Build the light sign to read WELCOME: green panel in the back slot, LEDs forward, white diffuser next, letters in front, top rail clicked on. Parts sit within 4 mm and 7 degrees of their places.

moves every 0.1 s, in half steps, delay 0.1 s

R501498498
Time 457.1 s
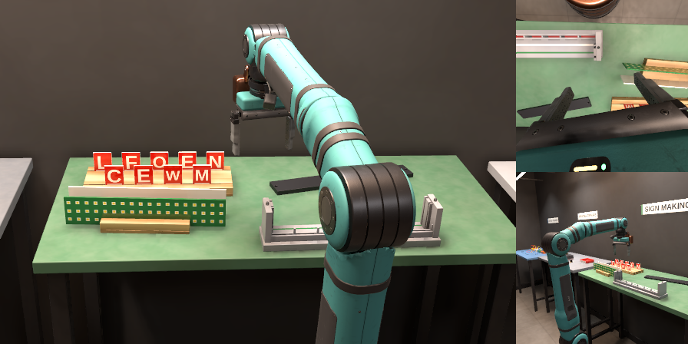C526 R511659605500600500406500467110

B501502500
B502508500
B504516500
B506525500
B508533500
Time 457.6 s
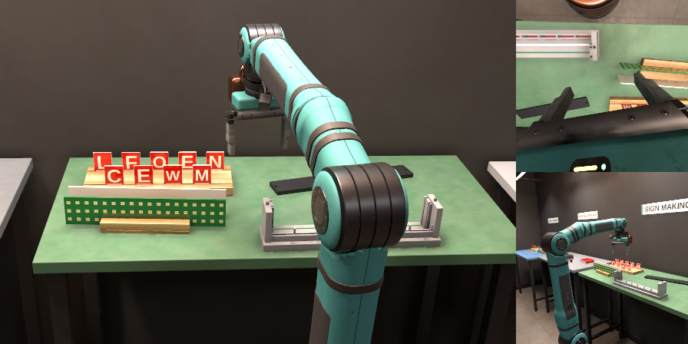C526 R506659605500600500406500467110

B510540500
B512547500
B513554500
B514559500
B516564500
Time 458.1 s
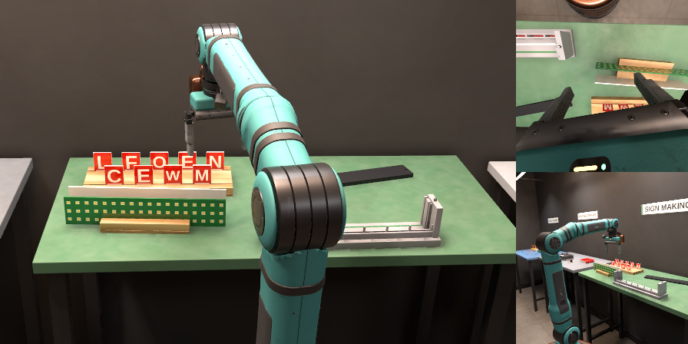C526 R484659603500600500406500467110

B517568500
B518571500
B518573500
B518574500
B518574500
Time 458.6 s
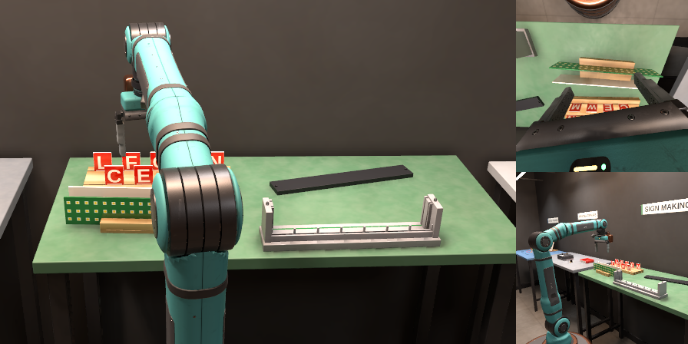C526 R444659599500600500406500467110

B518573501
B518571501
B517569500
B516565500
B515560500
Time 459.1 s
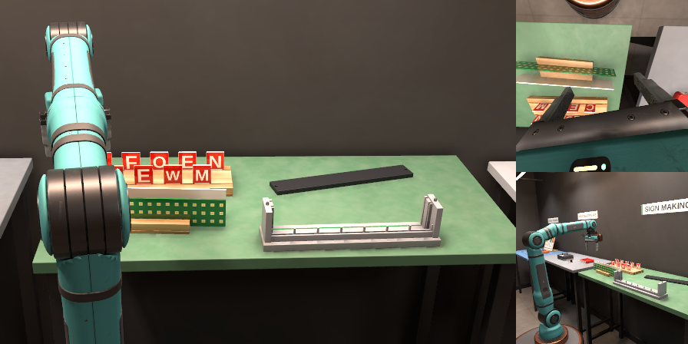C526 R407659595500600500406500467110

B514554500
B512548500
B510542500
B508534500
B506526500
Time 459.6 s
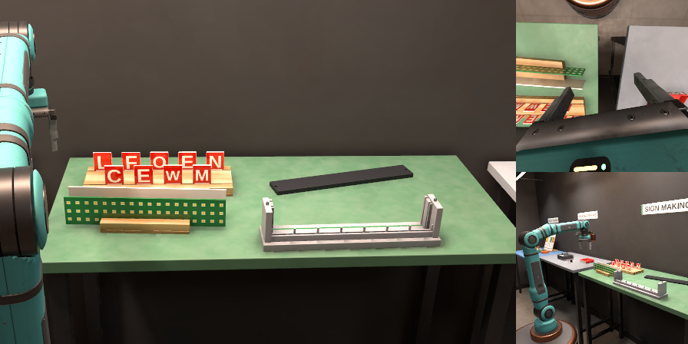C526 R385659593500600500406500467110

B504518500
B503509500
hold
hold
hold
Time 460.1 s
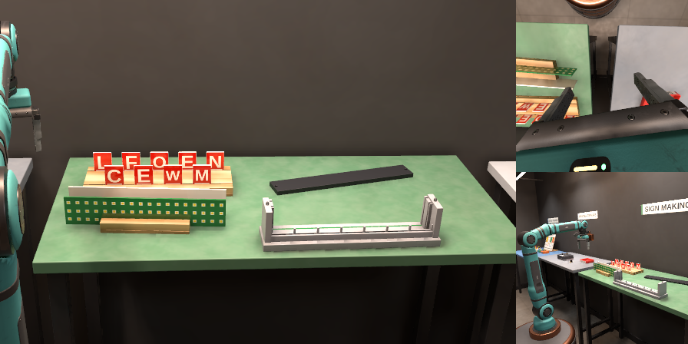C526 R379659592500600500406500467110

hold
hold
R511502501503510502460
R523504504506520501460
R539508508510532503460
R549510511512538502500
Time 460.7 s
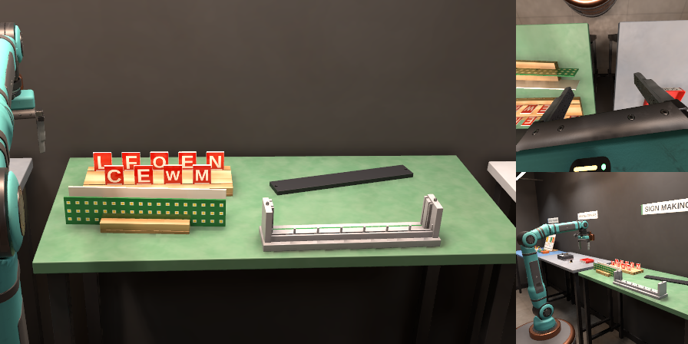C526 R381660593499600502404500473110

R555512512515544502500
R558512511518546501500
R558512511517546498460
R558512514517546498460
R559514512515546497460
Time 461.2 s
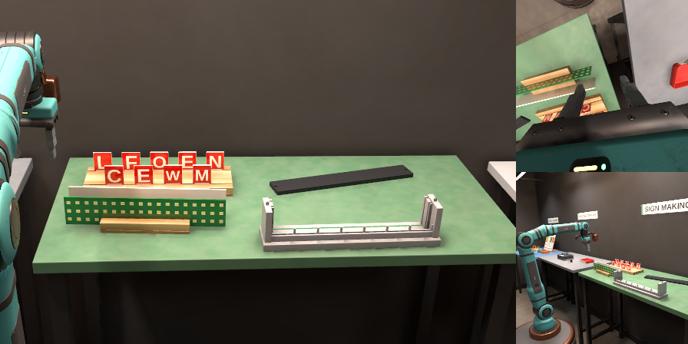C526 R393663596501599514400500509043

R559512512517546498500
R560514511516546495500
R559512512517548494500
R559512512516548493500
R560512511514546492500
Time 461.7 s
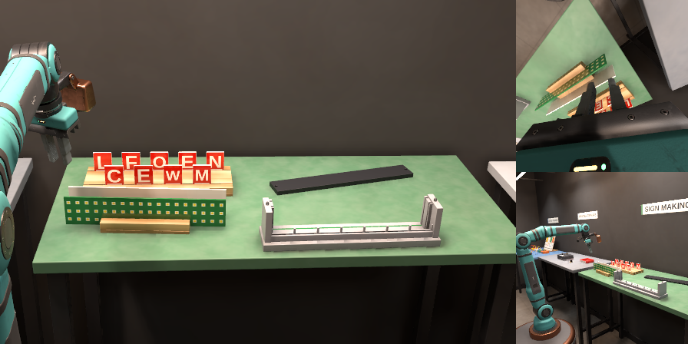C526 R406666599511597523409500542024

R562512512514546492500
R563512510513546489500
R563512510513546489500
R562512507511546488500
R561512509511546488500
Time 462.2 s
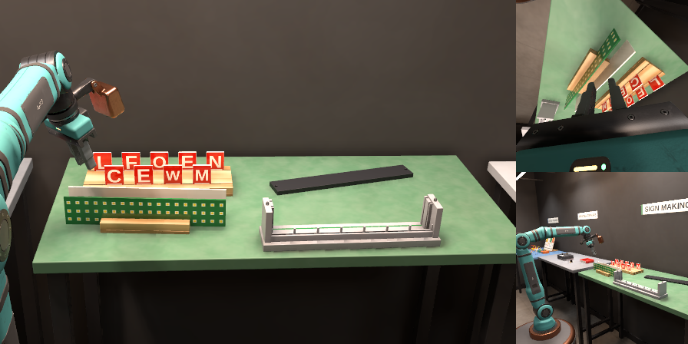C526 R418669601524594526427500568024

R562512507510548487500
R562512507510548485500
R562512507509546484500
R561512506509546484500
R562512504506546485500
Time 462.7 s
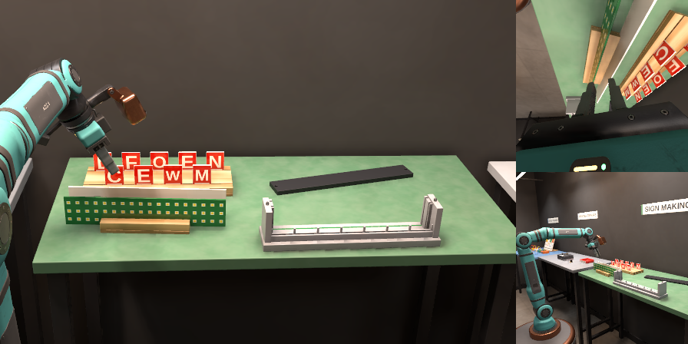C526 R433672604543588520457500590024

R560512503504546484500
R560514503504546484500
R557522504503544483500
R554532502502540485500
R538544501501530489500
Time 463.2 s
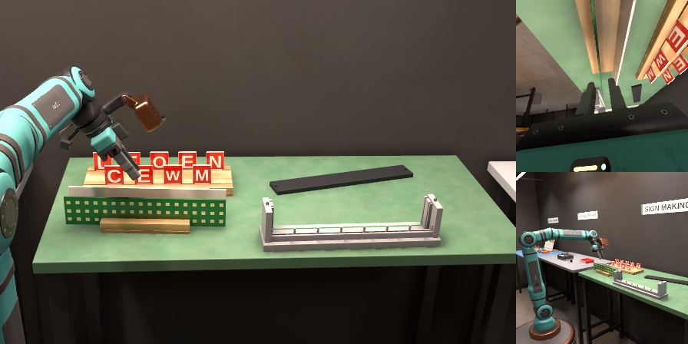C526 R445676605557582506489500599024

R526548498501518494500
R511534497
R504516497
hold
hold
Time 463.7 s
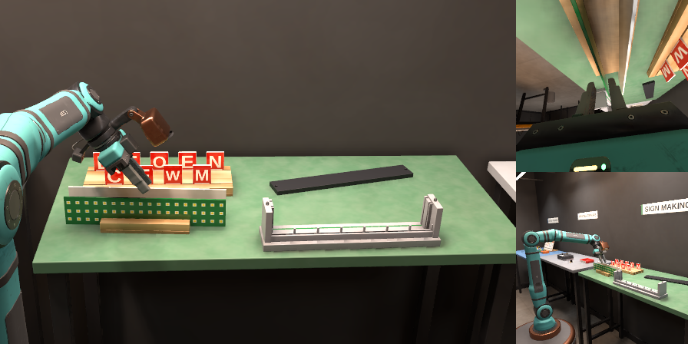C526 R448683605559581502497500600024

R499498497500502500500
hold
hold
R499520497
R499544497
R499558497
